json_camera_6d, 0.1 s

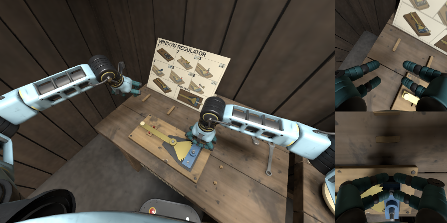R 139 136 570, -1 63 78, 83 44 -35, 7, tips 19 -12 109, 19 12 109, -19 11 107, -19 -11 108. L -179 -94 625, 12 18 98, 99 3 -13, 40, tips 19 28 112, 19 -28 112, -19 -28 112, -19 28 112. Base. Camera 1370, 0 -63 -77
{"right": {"position": [0.139, 0.136, 0.570], "rotation": [0.558, -0.641, 0.527, 0.830, 0.437, -0.348], "gripper": 0.007, "thumb": [0.019, -0.012, 0.109], "index": [0.019, 0.012, 0.109], "middle": [-0.019, 0.011, 0.107], "ring": [-0.019, -0.011, 0.108]}, "left": {"position": [-0.179, -0.094, 0.625], "rotation": [0.053, -0.983, 0.175, 0.991, 0.031, -0.130], "gripper": 0.040, "thumb": [0.019, 0.028, 0.112], "index": [0.019, -0.028, 0.112], "middle": [-0.019, -0.028, 0.112], "ring": [-0.019, 0.028, 0.112]}, "base": [0.000, 0.000, 0.000]}

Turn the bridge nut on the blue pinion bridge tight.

{"right": {"position": [0.146, 0.147, 0.567], "rotation": [0.939, -0.264, 0.219, 0.343, 0.731, -0.590], "gripper": 0.007, "thumb": [0.019, -0.012, 0.109], "index": [0.019, 0.012, 0.109], "middle": [-0.019, 0.011, 0.110], "ring": [-0.019, -0.012, 0.111]}, "left": {"position": [-0.179, -0.094, 0.625], "rotation": [0.053, -0.983, 0.175, 0.991, 0.031, -0.129], "gripper": 0.040, "thumb": [0.019, 0.029, 0.112], "index": [0.019, -0.028, 0.113], "middle": [-0.019, -0.029, 0.113], "ring": [-0.019, 0.029, 0.112]}, "base": [0.000, 0.000, 0.001]}
